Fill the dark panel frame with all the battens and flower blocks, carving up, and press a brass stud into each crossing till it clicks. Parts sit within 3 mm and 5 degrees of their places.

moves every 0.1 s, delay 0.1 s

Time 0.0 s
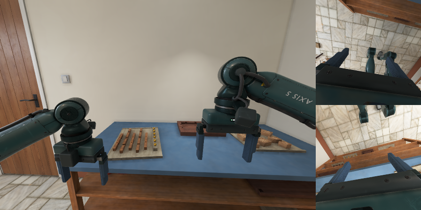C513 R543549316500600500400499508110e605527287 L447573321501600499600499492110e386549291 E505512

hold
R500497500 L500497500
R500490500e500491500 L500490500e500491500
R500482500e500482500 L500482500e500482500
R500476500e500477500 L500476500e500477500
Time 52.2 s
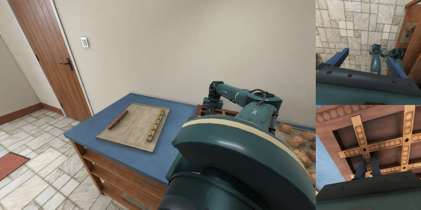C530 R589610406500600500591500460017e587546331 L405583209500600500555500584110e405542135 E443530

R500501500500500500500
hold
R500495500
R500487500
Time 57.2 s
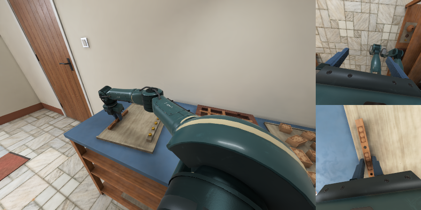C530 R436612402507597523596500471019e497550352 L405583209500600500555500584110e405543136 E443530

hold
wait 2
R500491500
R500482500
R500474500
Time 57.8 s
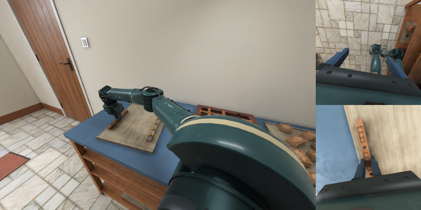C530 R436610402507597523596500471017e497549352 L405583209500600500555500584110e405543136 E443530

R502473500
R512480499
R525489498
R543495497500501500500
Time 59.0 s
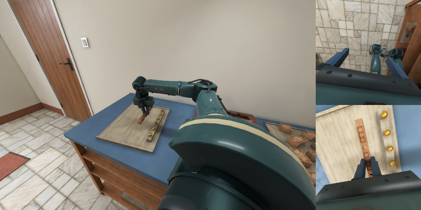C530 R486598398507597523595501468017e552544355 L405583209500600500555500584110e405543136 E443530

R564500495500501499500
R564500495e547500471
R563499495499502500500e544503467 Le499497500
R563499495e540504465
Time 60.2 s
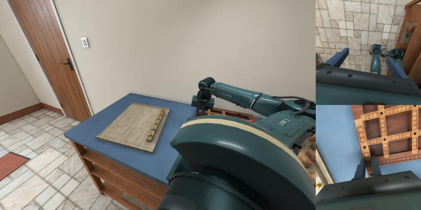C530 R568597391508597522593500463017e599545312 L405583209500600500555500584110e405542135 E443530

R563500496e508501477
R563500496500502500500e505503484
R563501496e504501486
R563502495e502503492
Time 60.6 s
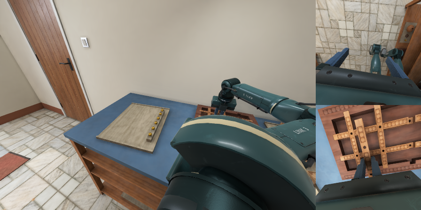C530 R596597389508597522592501462017e602546302 L405583209500600500555500584110e405542136 E443530

R561501496501501499500
R554501496
R544503497500501499500
R530503499
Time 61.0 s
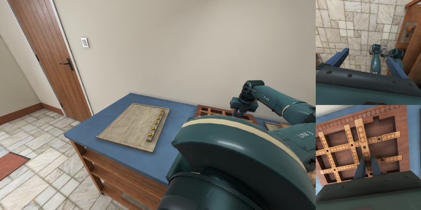C530 R622599387509597522592501460017e602546300 L405583209500600500555500584110e405542135 E443530

R519504499
R509505500
R503505500
R499505500
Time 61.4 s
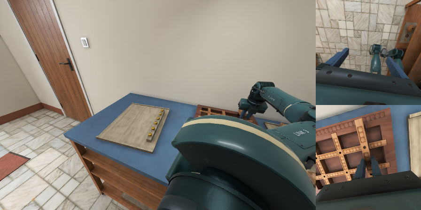C530 R631600386510597522592500460017e602547303 L405583209500600500555500584110e405542135 E443530

R499505500
hold
hold
hold
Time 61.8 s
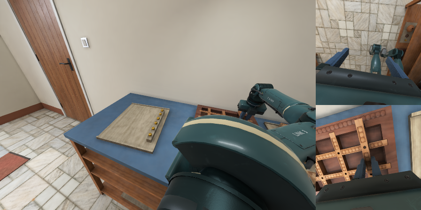C530 R631602386510597522592500460017e602547303 L405583209500600500555500584110e405542135 E443530

R500500500
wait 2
R501504500
R501509499
R501512499
R500512500e499509500
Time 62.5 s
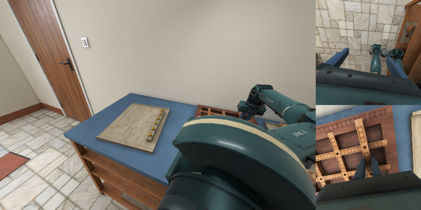C530 R631604386510597522592500460017e602548303 L405583209500600500555500584110e405542135 E443530

R500512500
R500512500
R500508500
R500503500500500501500
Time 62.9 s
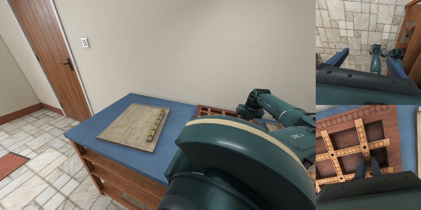C530 R632609386510597522592500460017e601551303 L405583209500600500555500584110e405542135 E443530

hold
hold
R500500500500500500510
R500500500500500500508
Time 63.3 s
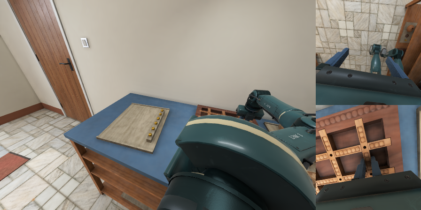C530 R632610386509597522592500460017e601552303 L405583209500600500555500584110e405542135 E443530

hold
hold
R500499500
R500492500
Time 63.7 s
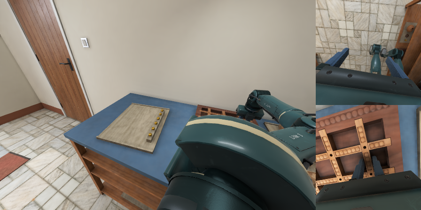C530 R632610386509597522592500460025e601552303 L405583209500600500555500584110e405542135 E443530

R500484500
R500478500
R498474500500500500528
R489471501497498501500
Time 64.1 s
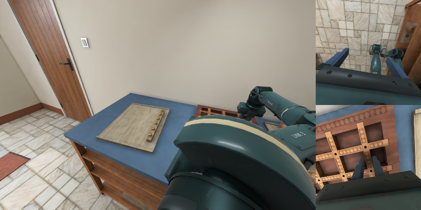C530 R632604386509597522592500460025e602549303 L405583209500600500555500584110e405542135 E443530

R477470503494494502500e498486509
R459479507490490503500e494490519
R447490509487487504500
R450502508488488503500
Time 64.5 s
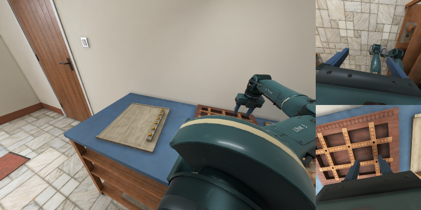C530 R622593388505599514594500467053e601543306 L405582209500600500555500584110e405542136 E443530

R462511505490490502500
R478513503494494502500
R491512502
R498507500
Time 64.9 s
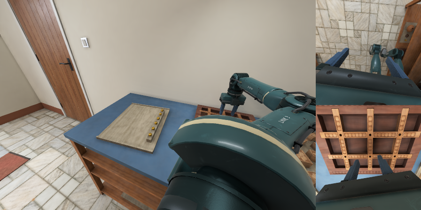C530 R605596390501600500598500481053e597542315 L405583209500600500555500584110e405542135 E443530

hold
hold
hold
B496499498
B485497493
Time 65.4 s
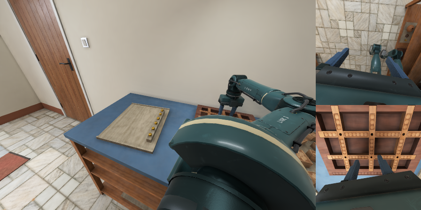C530 R604598390500600500598500481053e597543315 L405583209500600500555500584110e405542135 E443530

R501501500 B469493487
B455491481
B448489477
B448489477
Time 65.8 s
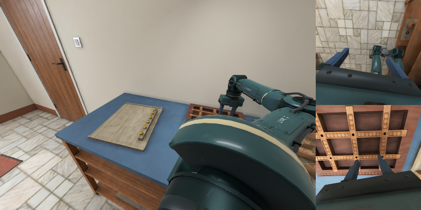C530 R605598390500600500598500481053e597543315 L405583209500600500555500584110e405542135 E443530

B454491480
B466493485
B482496492
B491498496
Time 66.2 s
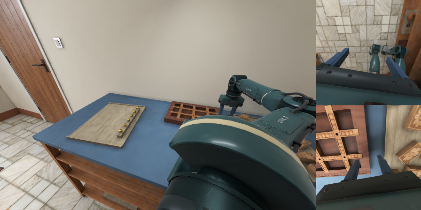C530 R604598391500600501598501481053e597543315 L405583209499600500555500584110e404542136 E443530

B486495492
B471490485
B456486479
B448484476
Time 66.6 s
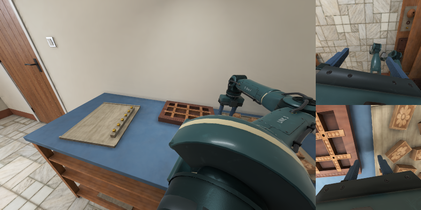C530 R605597390500600500598500481053e598543315 L406583209500600500555500584110e406542135 E443530

B449484477
B457486480
B470490485
B485495493
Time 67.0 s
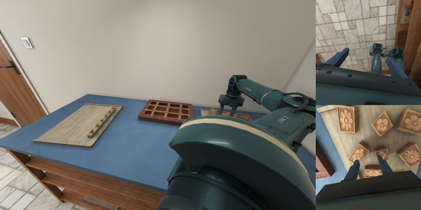C530 R604598390500600500598500481053e597543315 L405583209500600500555500584110e404542136 E443530

hold
hold
hold
hold
